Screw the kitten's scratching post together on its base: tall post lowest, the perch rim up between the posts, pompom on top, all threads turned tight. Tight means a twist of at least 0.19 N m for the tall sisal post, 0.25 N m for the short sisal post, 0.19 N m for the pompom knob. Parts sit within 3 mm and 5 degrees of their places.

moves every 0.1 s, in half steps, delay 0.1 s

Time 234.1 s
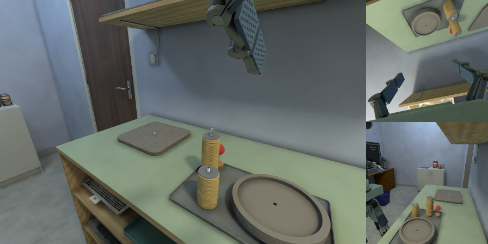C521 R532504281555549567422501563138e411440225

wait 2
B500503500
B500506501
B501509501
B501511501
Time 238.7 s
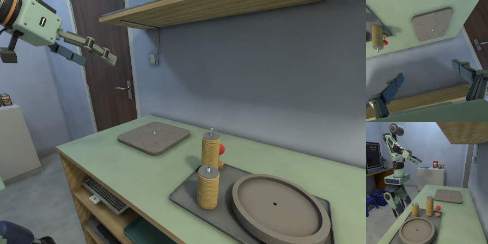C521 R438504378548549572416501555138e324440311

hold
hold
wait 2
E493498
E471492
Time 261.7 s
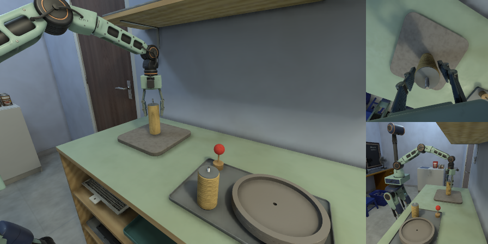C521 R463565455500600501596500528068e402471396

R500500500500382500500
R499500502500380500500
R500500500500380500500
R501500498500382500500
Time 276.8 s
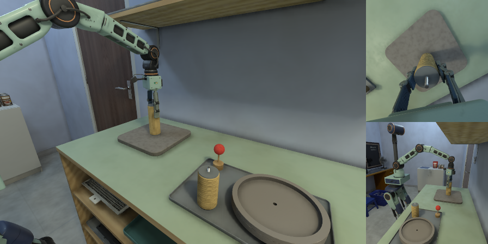C521 R463565455500600500464500593056e409470390

R500502500498612499500
R500502500498612499500e477502520
R500502500498612499500
R500502500498612499500
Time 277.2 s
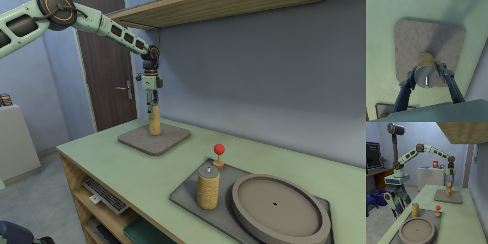C521 R463565455500600501545499589056e405470393

R500502500497612500500
R500502500497612500500
R500502500500612500500
R500502500500610500500e480508520
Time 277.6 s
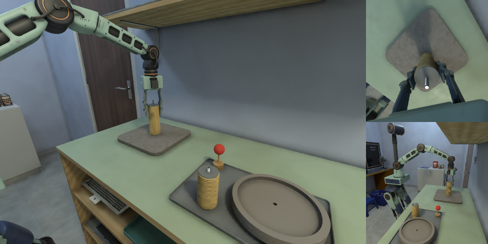C521 R463565455501600500596499526056e402471397

R500502500500612500500
R500502500497612500500
R500502500497612500500
R501502498498612499500
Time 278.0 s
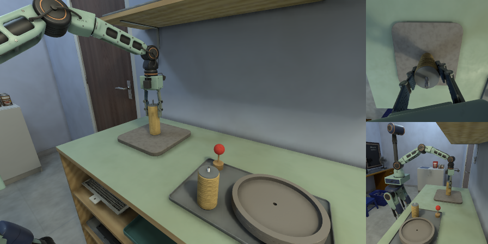C521 R463565455500600500584500446056e398473400

R501502498498612499500
R501502498498612499500
R501502498498612499500e480514520
R501502498498612499500
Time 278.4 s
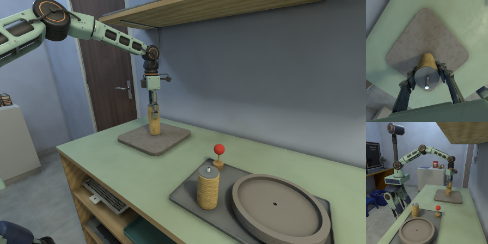C521 R463565455500600501517501401056e395475403

R501502498497612498500
R501502498496610499500
R501502498497612500500
R501502498497612500500
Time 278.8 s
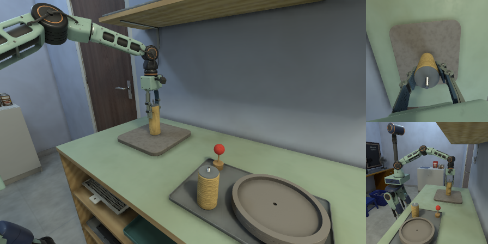C521 R463566455500600501438501421056e391477406

R501502498497608500500
R501500498497582500500
R501500498499554502500e496516512
R501500498499540502500
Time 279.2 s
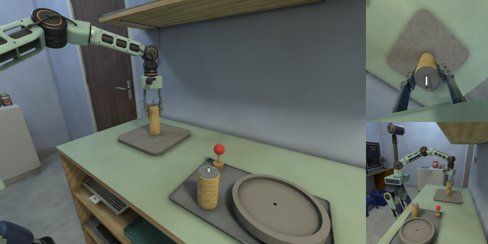C521 R463566455501600501402501479056e389480409

R501500498499538502500
R501500498499540502500
R501500498499538502500
R501500498499524502500
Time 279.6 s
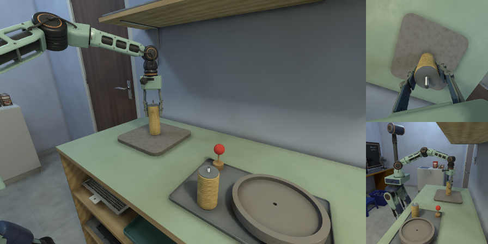C521 R463566455501600500400501507056e388482410

hold
hold
R501500498500502500531
hold
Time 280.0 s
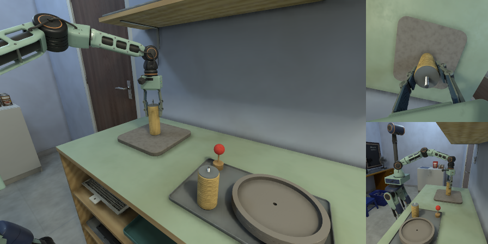C521 R463566455501600500401501513056e388482410

hold
hold
hold
hold
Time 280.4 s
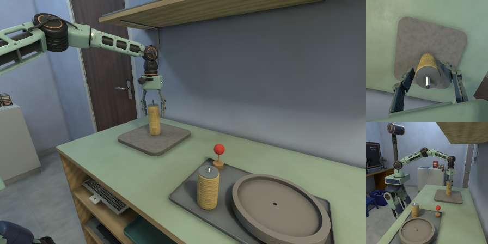C521 R463566455501600500401501514087e389482410

R500496500
R500474500
R501444498
R505412491503498500500
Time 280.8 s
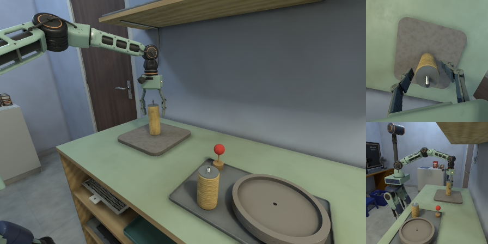C521 R463562455501600500401501514087e389479409

R513396480504494498500
R532402452510478487500
R552424424514460478496
R558458406515438468500e464414442
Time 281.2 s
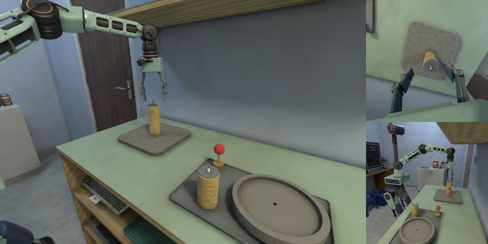C521 R468542447507600506400507502087e385464400

R566488399509422462492
R566506395497414462500
R569512391484412465496
R568514393474412472500
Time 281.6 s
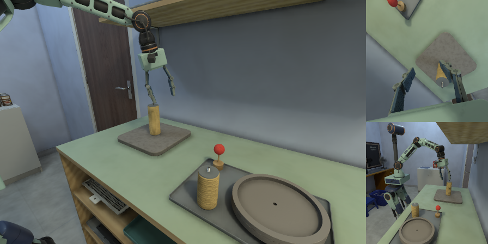C521 R483539425525595519420532449077e385450385

R566512395469412478496
R569512391465410480500
R570512390463412482495
R567512390462412483500
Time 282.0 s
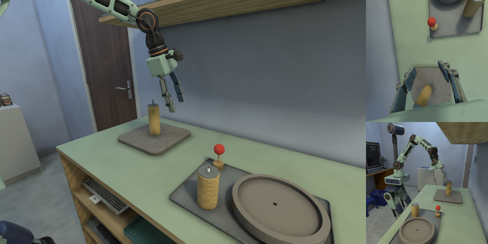C521 R498542402530594515476523406069e396449375

R565512393461414485497e550508468
R563512399451422485500
R560514403437428484500
R557516410428438485497
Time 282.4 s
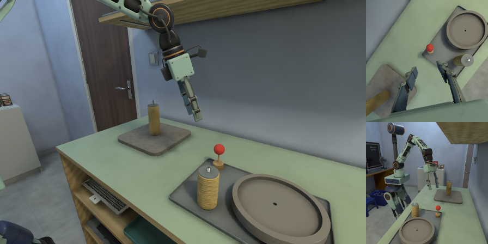C521 R512545379535594503536489408062e405452371

R559520411424446484500
R560530413429456488500
R555538419441470492500
R542540439464484495500
